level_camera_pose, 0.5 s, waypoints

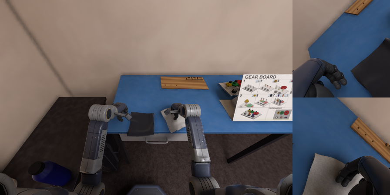R 185 620 434, 0 100 3, -6 -3 100, 31, tips 15 24 124, 23 70 126, 6 70 125, -10 40 66, -21 39 59. L -137 558 383, 1 100 7, -21 7 -97, 30, tips 15 -24 124, 23 -69 125, 6 -70 125, -10 -41 66, -21 -39 59. Base. Head 0 46. Camera 1478, 0 72 70, 100 0 0
R546655358500600503494497600031t500500500i500500500m500500500r500500500l500500500 L466639346501600507479507403030t500500500i500500500m500500500r500500500l500500500 B500500500 E500500

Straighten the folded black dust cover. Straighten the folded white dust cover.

R544656352499600502466498594034t499497500i501501500m500500501 L466640346501600507479507403030r500500499
